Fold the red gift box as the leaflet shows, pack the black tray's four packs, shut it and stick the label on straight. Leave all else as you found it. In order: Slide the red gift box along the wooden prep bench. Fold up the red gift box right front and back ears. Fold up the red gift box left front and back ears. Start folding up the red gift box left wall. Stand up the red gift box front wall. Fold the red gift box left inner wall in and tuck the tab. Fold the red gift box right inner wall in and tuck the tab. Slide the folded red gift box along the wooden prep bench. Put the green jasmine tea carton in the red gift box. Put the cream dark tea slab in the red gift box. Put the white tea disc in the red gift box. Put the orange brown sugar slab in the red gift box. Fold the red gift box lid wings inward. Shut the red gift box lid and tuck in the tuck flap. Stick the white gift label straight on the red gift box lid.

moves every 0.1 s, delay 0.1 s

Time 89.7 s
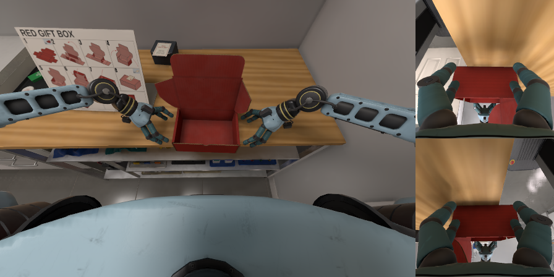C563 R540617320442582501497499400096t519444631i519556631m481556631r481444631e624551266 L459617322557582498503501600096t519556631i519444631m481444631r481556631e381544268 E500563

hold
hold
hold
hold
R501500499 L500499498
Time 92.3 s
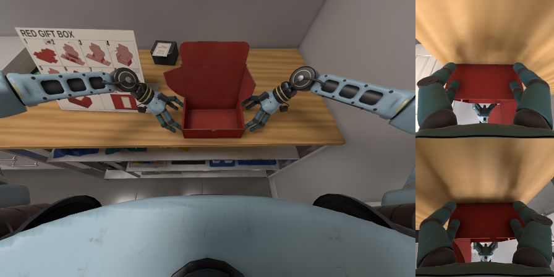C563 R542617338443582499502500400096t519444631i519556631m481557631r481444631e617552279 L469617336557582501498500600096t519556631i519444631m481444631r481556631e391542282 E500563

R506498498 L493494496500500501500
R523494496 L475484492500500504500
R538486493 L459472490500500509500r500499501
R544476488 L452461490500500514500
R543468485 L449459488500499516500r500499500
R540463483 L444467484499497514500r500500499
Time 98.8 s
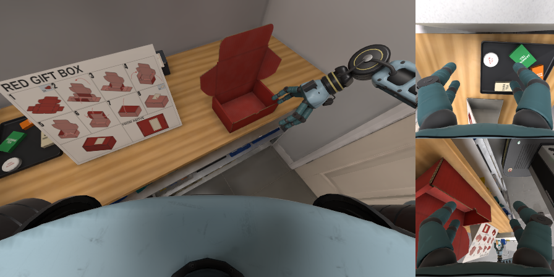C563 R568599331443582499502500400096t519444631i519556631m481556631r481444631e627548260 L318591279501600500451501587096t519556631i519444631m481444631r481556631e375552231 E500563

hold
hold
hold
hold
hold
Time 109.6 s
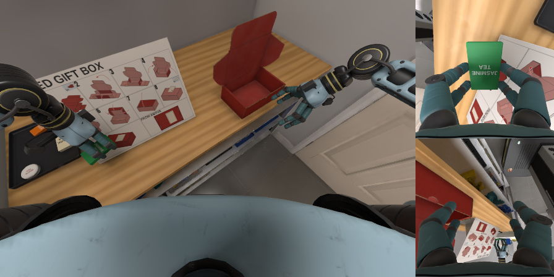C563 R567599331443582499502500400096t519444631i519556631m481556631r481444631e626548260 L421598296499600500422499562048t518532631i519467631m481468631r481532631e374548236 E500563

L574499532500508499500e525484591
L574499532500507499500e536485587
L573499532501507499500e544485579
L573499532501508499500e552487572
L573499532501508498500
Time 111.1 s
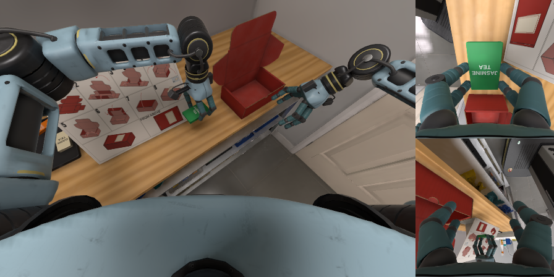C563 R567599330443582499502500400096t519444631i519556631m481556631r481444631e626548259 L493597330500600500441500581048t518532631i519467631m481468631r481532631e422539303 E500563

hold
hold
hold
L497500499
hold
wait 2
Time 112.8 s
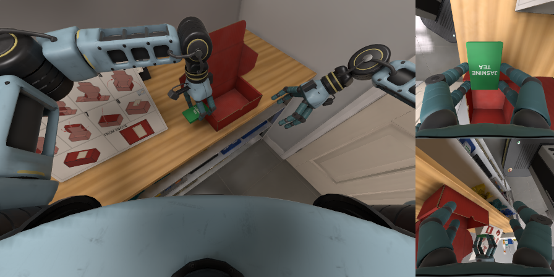C563 R567600330442582499502500400096t519444631i519556631m481556631r481444631e623548257 L493597330500600500441500581048t518532631i519467631m481468631r481532631e418539301 E500563

B508486500
L496499497
hold
hold
hold
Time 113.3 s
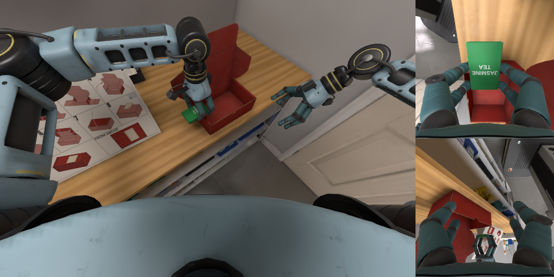C563 R567599330443582499502500400096t519444631i519556631m481556631r481444631e627548260 L493597330500600500441500581048t518532631i519467631m481468631r481532631e421539303 E500563

hold
hold
hold
hold
hold
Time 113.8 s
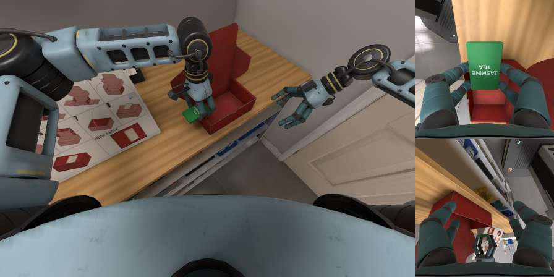C563 R567599330443582499502500400096t519444631i519556631m481556631r481444631e626548259 L493597330500600500441500581048t518532631i519467631m481468631r481532631e421539303 E500563

hold
L502500502
L515500514
L530502528
L542504538
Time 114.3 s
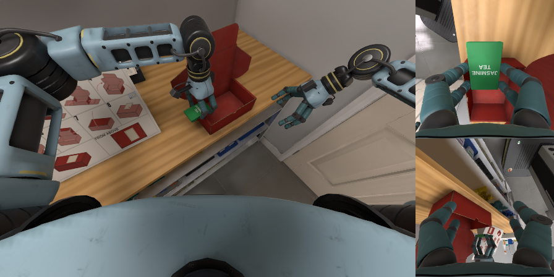C563 R567599330443582499502500400096t519444631i519556631m481556631r481444631e626548260 L496597333500600500441500581048t518532631i519467631m481468631r481532631e424540303 E500563

L545510541
L536525534
L524542524501499499500
L511555515
L503560508
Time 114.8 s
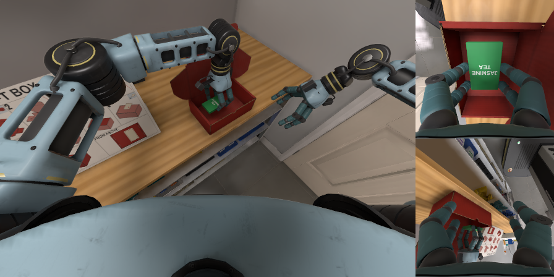C563 R567599330443582499502500400096t519444631i519556631m481556631r481444631e626548259 L510604346499600498441501581048t518532631i519468631m481468631r481532631e445545306 E500563

L499551503
L499538500
L499521499
hold
L499503499501500500500
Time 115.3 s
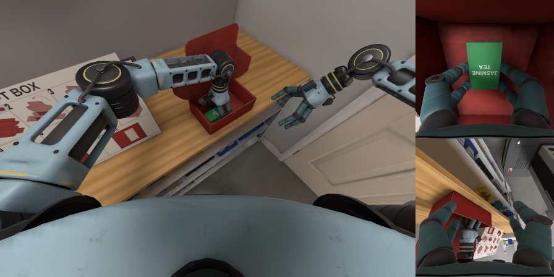C563 R567599330443582499502500400096t519444631i519556631m481556631r481444631e626548259 L511624349500600499441501580048t518532631i519468631m481468631r481532631e449554306 E500563

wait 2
L499499499
Lt500497500i500504500m500503500r500497500
L499499498t500500499i500499500m500499500r500499500
Lt500502500i500498500m500498500r500502500
L500499497t500504500i500496500m500496500r500504500
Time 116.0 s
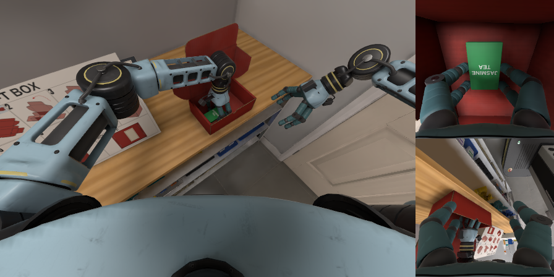C563 R567599330443582499502500400096t519444631i519556631m481556631r481444631e626548259 L511625349500600500441500580050t518532631i519467631m481467631r481533631e449554306 E500563

Lt500509500i500492500m500492500r500509500
L500499497i500493500m500493500r500507500
L500486498t500505500i500496500
L499461498t500501500m500498500
L496439496500499500500
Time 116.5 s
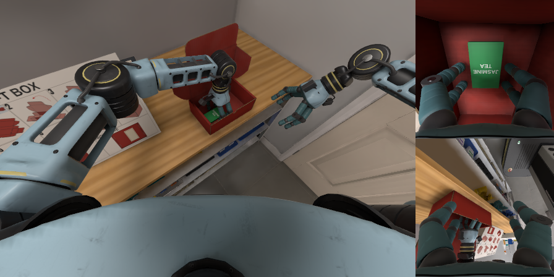C563 R567599330443582499502500400096t519444631i519556631m481556631r481444631e626548259 L511622348500600500441500580066t518541631i519459631m481459631r481541631e449554306 E500563

L489430490500497500500
L477440479500494500500
L461461465500489500500
L447481455499485500500
L439494449499483500500
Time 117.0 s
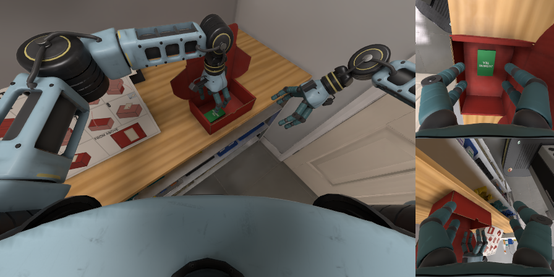C563 R567599330443582499502500400096t519444631i519556631m481556631r481444631e626548259 L503600341500600501434499575066t518541631i519459631m481459631r481541631e437542306 E500563

L434499451498483500500
L430500456498484501500
L427500462498484501500
L425499465499484501500
L424500467499485501500e437502449
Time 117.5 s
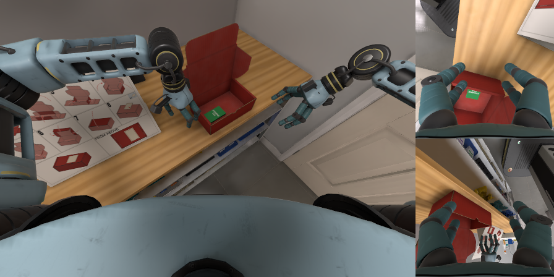C563 R567599330443582499502500400096t519444631i519556631m481556631r481444631e626548259 L476599323501600501418500558066t518541631i519459631m481459631r481541631e407540296 E500563

L424500468499485501500e442503442
L425500467498485500500e447504434
L426500466498484500500e452508426
L427500464499483500500
L427500462499482501500
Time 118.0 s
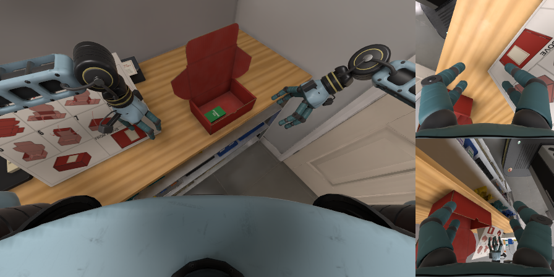C563 R567599330443582499502500400096t519444631i519556631m481556631r481444631e626548260 L445598309501600501408501538066t518541631i519459631m481459631r481541631e382542270 E500563

L428500461499482501500
L429500460499482501500
L429500459499482501500
L429501459499482501500
L429501459499482501500
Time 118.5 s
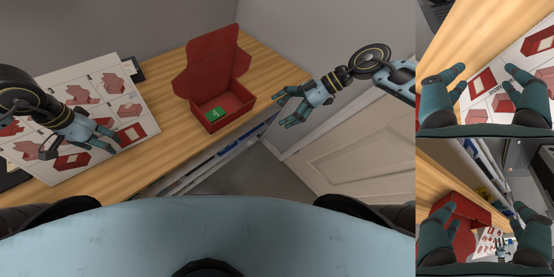C563 R567599331443582499502500400096t519444631i519556631m481556631r481444631e627548260 L416598294501600501401501513066t518541631i519459631m481459631r481541631e374549232 E500563

L429501459499482501500e525514430
L428501459499481501500e527511442
L428502459499481501500e527509452
L428503459499481501500e524497461
L429503459499481501500e521490468
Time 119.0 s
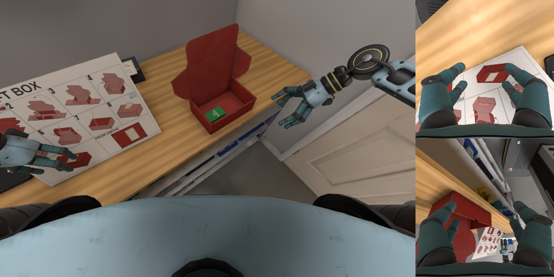C563 R567599331443582499502500400096t519444631i519556631m481556631r481444631e626548260 L389599279502600501401502490066t518541631i519459631m481459631r481541631e384555203 E500563

L428503459499481502500e517490476
L428503459499481502500e512495485
L427504460499481502500e507496491
L427505462499481501500e502498497
L429506476499483501500e490497512
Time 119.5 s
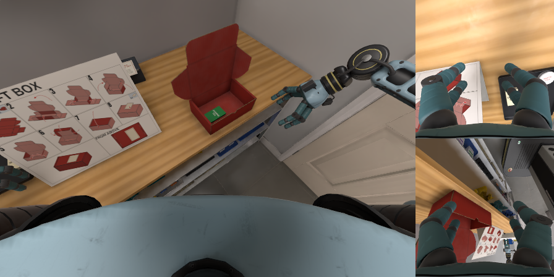C563 R567599331443582499502500400096t519444631i519556631m481556631r481444631e626548261 L357600261501600501408501461066t518541631i519459631m481459631r481541631e391553194 E500563

L433508501499485501500e478498530
L439511528499488502500
L446512549500491502500
L452514561500494502500
L456516565500495502500
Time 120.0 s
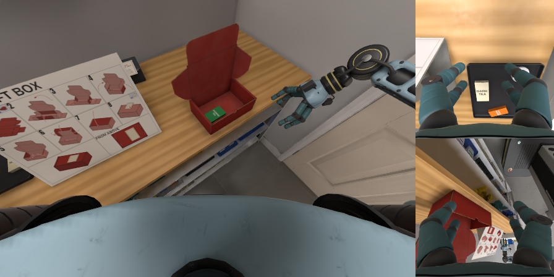C563 R567599331443582499502500400096t519444631i519556631m481556631r481444631e627548261 L333604265502600500416502446066t518541631i519459631m481459631r481541631e382552207 E500563

L461517559
L468518547
L478515531
L488509516500499503500
hold
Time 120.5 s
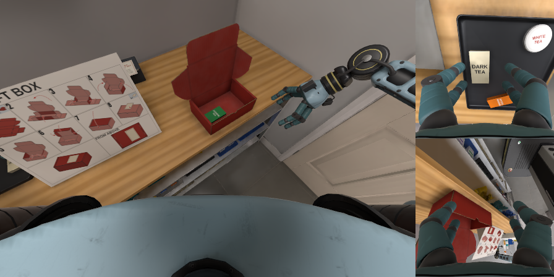C563 R567599330443582499502500400096t519444631i519556631m481556631r481444631e627548260 L317612287502600500419501442066t518541631i519459631m481459631r481541631e374549236 E500563

hold
hold
hold
hold
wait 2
L502499499
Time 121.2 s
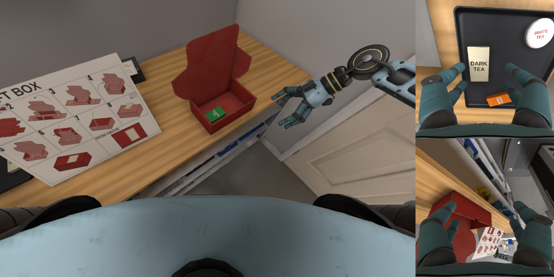C563 R567599331443582499502500400096t519444631i519556631m481556631r481444631e627548260 L316612289500600500419500441066t518541631i519459631m481459631r481541631e374549239 E500563

hold
hold
hold
L501513500
L501525500
